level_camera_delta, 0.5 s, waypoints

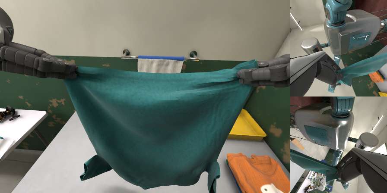R 167 94 185, -75 52 41, -51 -5 -86, 0, tips 8 44 121, 17 51 124, 4 57 125. L -138 96 213, 82 51 27, -34 5 94, 0, tips 14 -43 122, 17 -56 126, 4 -53 123. Base. Head 6 36. Camera 623, 0 58 81, 100 0 0

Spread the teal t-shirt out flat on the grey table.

R493514439500485500500t509519491i502486493m501492496 L492514440500516500500t504480491i503520492m501505497 B500500500 E500500
